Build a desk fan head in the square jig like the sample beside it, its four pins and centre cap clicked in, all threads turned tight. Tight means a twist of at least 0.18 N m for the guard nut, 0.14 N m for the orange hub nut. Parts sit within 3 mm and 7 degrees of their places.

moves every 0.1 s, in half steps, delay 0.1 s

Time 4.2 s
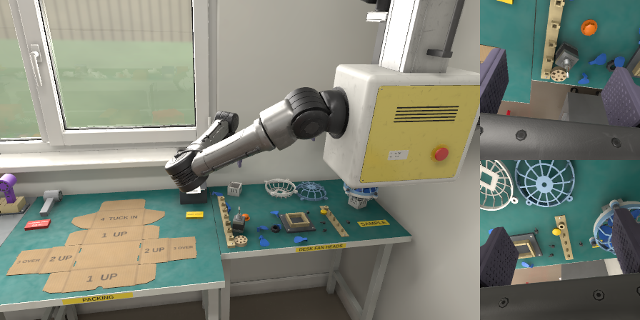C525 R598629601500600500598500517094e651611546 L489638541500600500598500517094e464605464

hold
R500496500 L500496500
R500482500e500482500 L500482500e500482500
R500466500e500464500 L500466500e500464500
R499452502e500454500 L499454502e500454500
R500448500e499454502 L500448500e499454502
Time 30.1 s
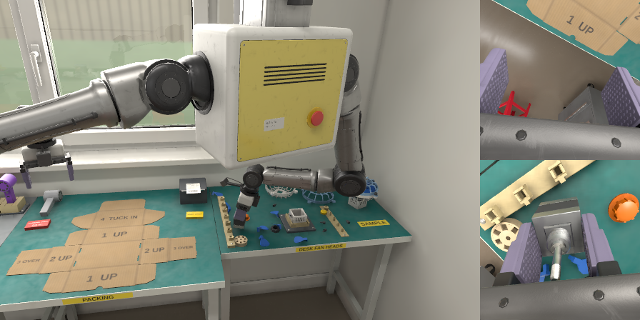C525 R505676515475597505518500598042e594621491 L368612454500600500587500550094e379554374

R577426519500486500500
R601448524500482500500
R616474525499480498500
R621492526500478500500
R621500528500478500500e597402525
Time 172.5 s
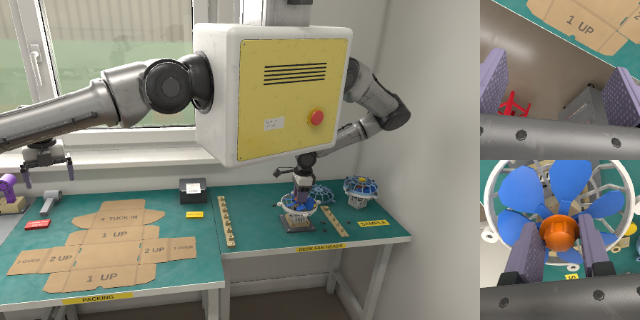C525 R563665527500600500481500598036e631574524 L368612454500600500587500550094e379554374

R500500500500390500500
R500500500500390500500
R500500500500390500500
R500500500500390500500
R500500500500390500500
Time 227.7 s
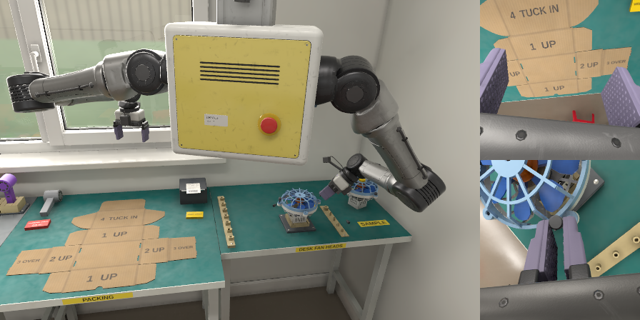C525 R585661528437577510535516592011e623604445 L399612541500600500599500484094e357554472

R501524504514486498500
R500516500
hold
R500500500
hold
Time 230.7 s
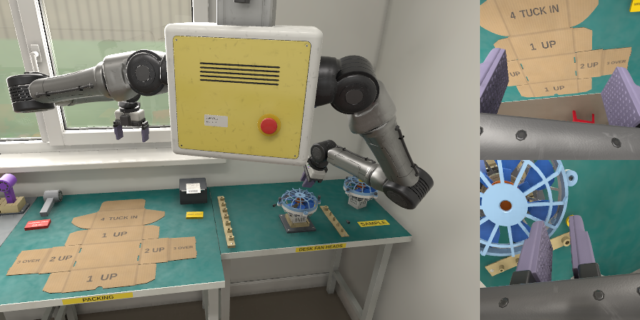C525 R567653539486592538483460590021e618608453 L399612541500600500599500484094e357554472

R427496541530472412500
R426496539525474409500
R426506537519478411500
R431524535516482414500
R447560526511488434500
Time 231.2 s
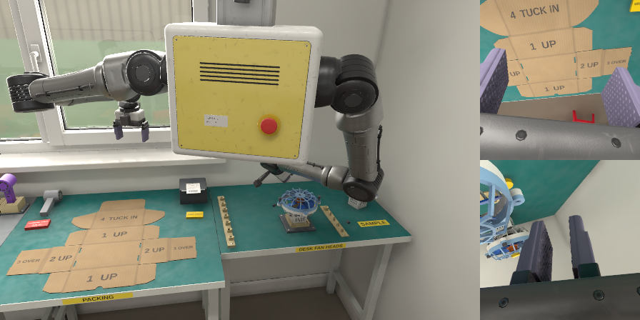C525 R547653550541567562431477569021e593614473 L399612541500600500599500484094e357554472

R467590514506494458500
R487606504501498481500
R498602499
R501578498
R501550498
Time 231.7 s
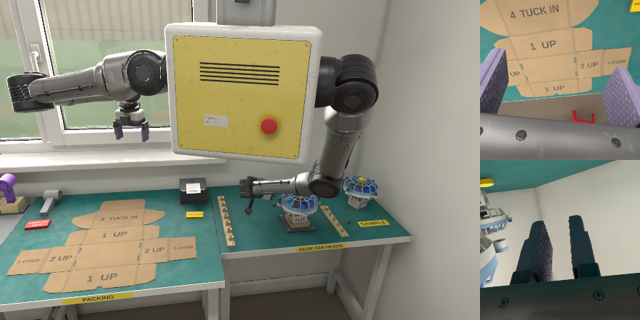C525 R538675554558545568423501564021e569616479 L399612541500600500599500484094e357554472

R502524499
R502508499
hold
R500502500500500500500
hold
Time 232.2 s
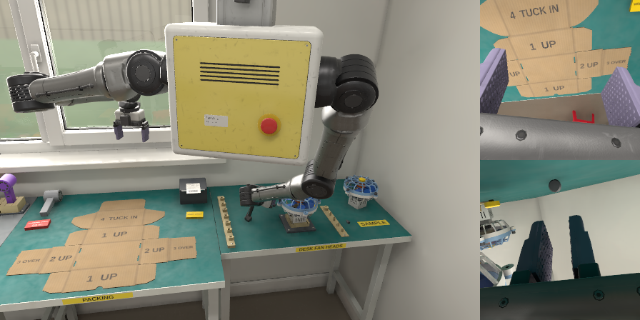C525 R538682554557546568423500564021e565617478 L399612541500600500599500484094e357554472

hold
R506512507
R515526514
R517530522
R517526522
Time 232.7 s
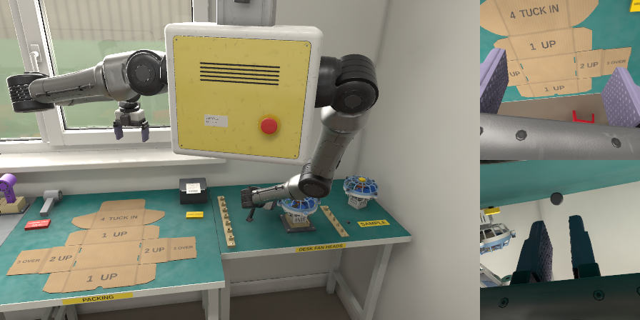C525 R540686556557546568423500564021e563616479 L399612541500600500599500484094e357554472

R515520521501500502500
R513514515
R507506508
hold
hold
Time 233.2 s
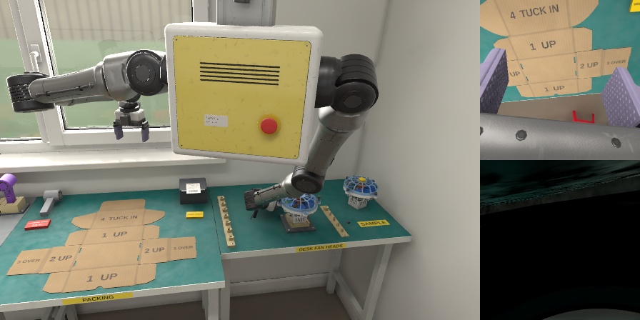C525 R544690560557546568423499564021e558614482 L399612541500600500599500484094e357554472

R500500500500500500486
hold
hold
hold
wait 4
R500478500
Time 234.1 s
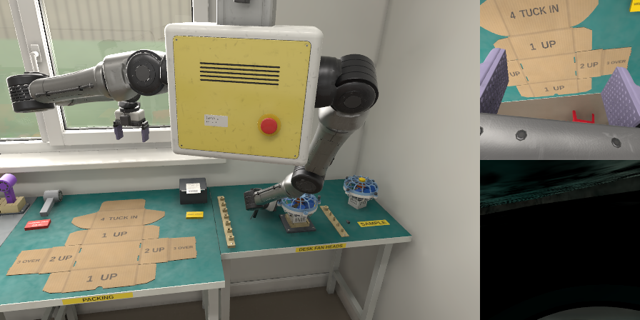C525 R544690560557546568423499564010e557614482 L399612541500600500599500484094e357554472

R500452500
R504422501
R504400499498500501500
R510392497484500509500e589486504
R519404494467500521500
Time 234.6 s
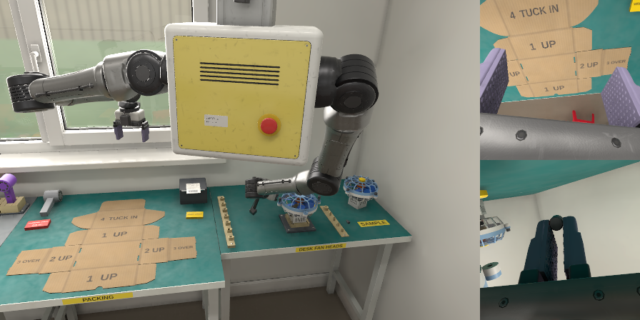C525 R544674560557547568423499564010e572615481 L399612541500600500599500484094e357554472

R531438493445498533500
R537478485429496542500
R537498483425494550500
R536504481426494552500
R535504479424494552500
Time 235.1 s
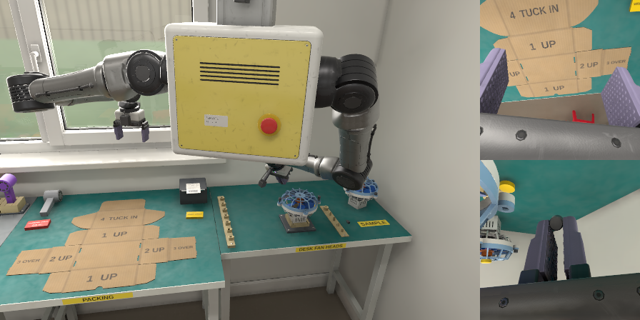C525 R551661556532589533420506560010e592609482 L399612541500600500599500484094e357554472

R533502479426492554500
R532498480429492555500
R530498481434494551500
R519510488457496536500
R507522494480498517500
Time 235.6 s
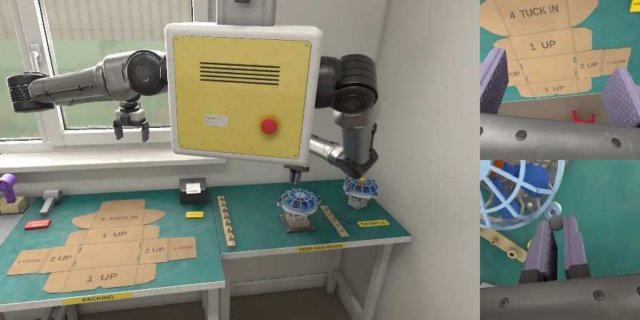C525 R561661551484594469414502551010e595602489 L400612541500600500599500484094e357554472

R501518496
R499506498500500500500
hold
hold
R500506500
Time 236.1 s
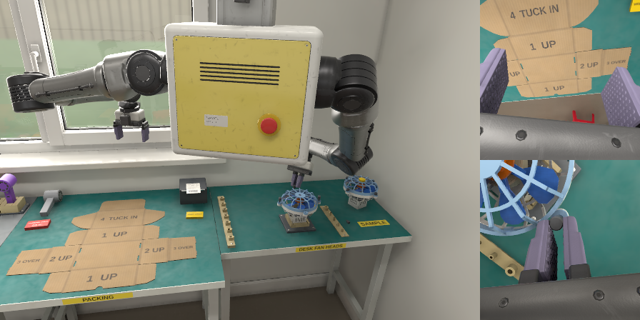C525 R562664550477589460413500550010e592602492 L399612541500600500599500484094e357554472

R501510502
R499510502
R498506501
R499504498
hold
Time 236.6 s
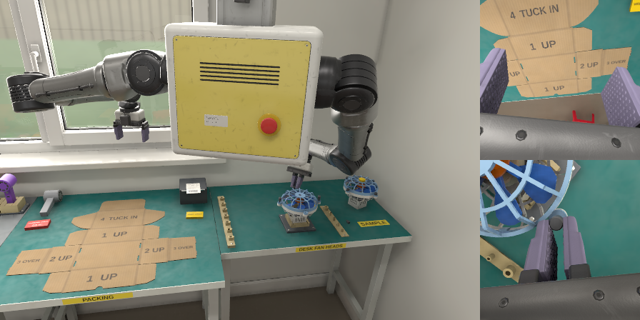C525 R561666550477589461413500550010e591602492 L399612541500600500599500484094e357554472

hold
R502500499499500498510
R502500499499500498507
hold
hold
hold
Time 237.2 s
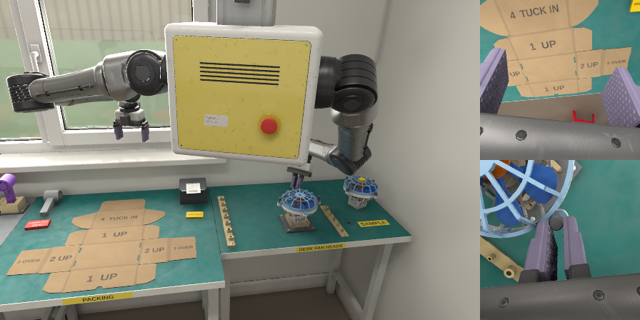C525 R562666550478589460413501550010e591602492 L399612541500600500599500484094e357554472

hold
hold
hold
R502478499500502500500
R508456498499510496503
R532452488499534482500
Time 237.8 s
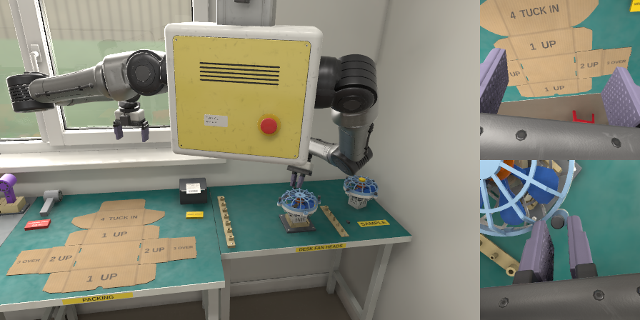C525 R562663550478589461414501551017e592602492 L399612541500600500599500484094e357554472

R554464478497558470500
R570482468497576463500
R574496467499584463500
R576502467500588465500
R576502469500588466500
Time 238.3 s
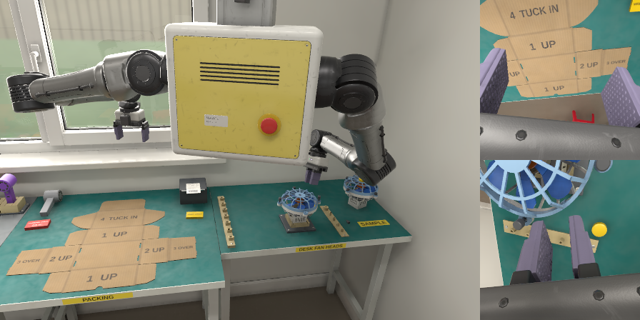C525 R578656543484595472464521591020e605604479 L399612541500600500599500484094e357554472

R576502469503590470500e528516435
R574502469504590472500
R574512467505590475500
R576524469508590477500
R576550469508590479500
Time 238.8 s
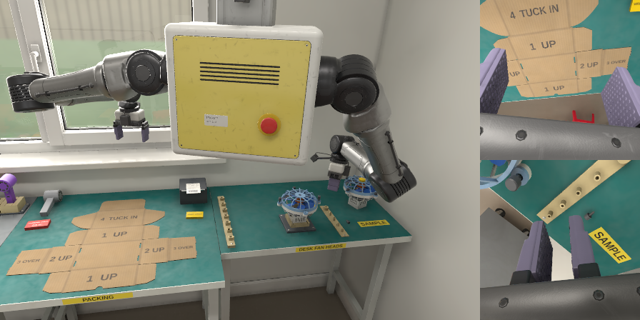C525 R599658534492599486550516585020e613608462 L399612541500600500599500484094e357554472

R570572470509586483500
R561584473511578486500
R550582479510564491500
R535566485508544493500
R520542492505526496500
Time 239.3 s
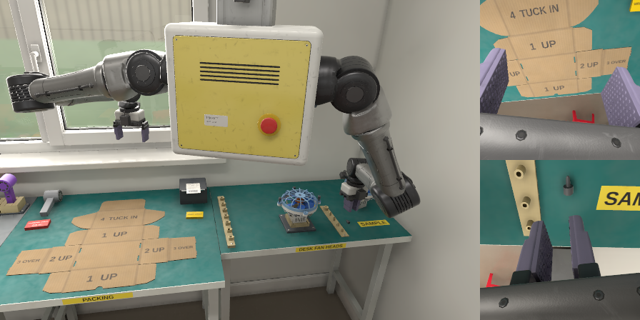C525 R616677527499600498595502532020e611613449 L399612541500600500599500484094e357554472

R508520498501512498500
hold
hold
hold
R500518500501500502500
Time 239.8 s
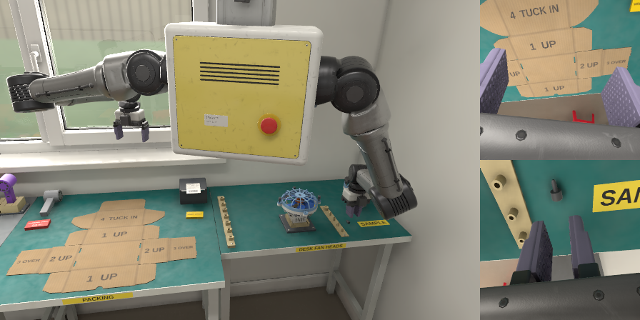C525 R617681526500600499597500524020e609614448 L399612541500600500599500484094e357554472

R500538500501498504500
R498546499
R499544498501498502500
R500536500
R500526500
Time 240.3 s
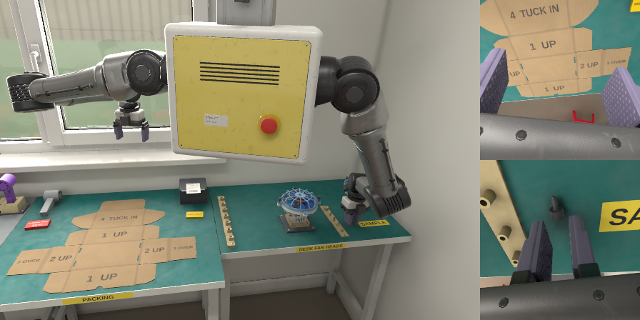C525 R617691526498600499597502526020e607615451 L399612541500600500599500484094e357554472

R500514500
R500504500
hold
R500500500500500500486
hold
hold
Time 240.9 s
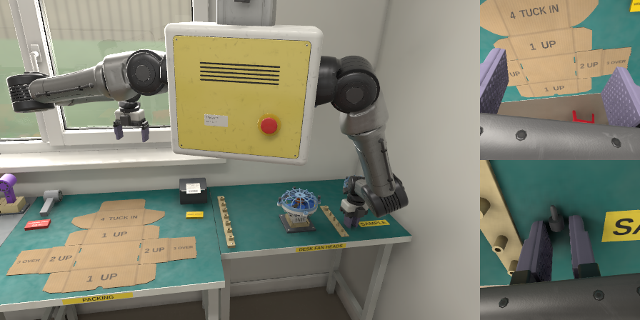C525 R617694526498600500597502526020e605615452 L399612541500600500599500484094e357554472

hold
hold
hold
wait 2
R498478499501504502500
R491454498504512507500
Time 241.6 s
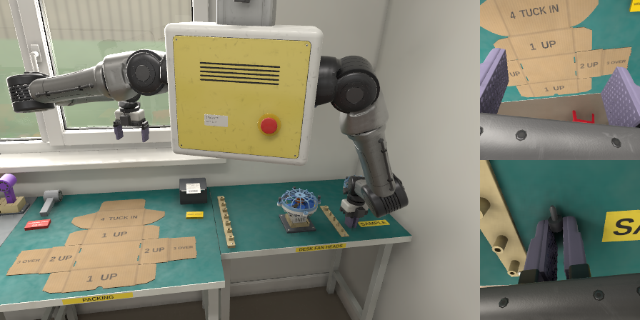C525 R617693526498600500597502525010e605615452 L399612541500600500599500484094e357554472

R477430494511532516500
R461414489516552526500e487516429
R451398483519564534500
R447394483517568541500
R445402483513570548500
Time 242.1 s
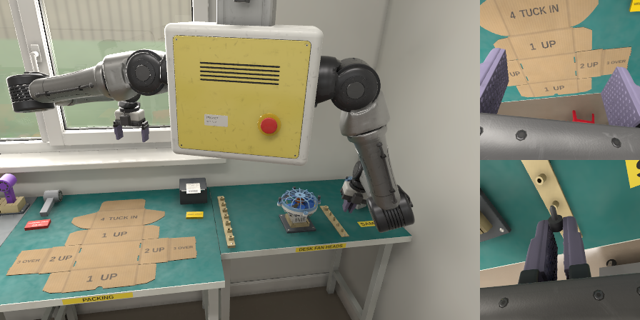C525 R608671524480597517596522486010e604618438 L399612541500600500599500484094e357554472

R443420484508572554500
R440442482503570560500
R440462482501566565500
R443480484497562568500
R442490482492560571500e393518484
